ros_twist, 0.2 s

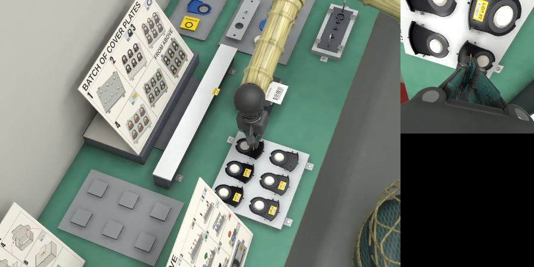R 691 -127 58, -12 -7 -99, 90 -42 -8, 0. Base. Camera 828 912 1716, 2 -54 -84, -100 3 -4

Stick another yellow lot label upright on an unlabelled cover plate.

twist: {linear: {x: -0.002, y: 0.003, z: -0.066}, angular: {x: 0.00, y: 0.00, z: 0.00}}
gripper: {position: 0.000}
cmd_vel: {linear: {x: 0.000, y: 0.000}, angular: {z: 0.00}}
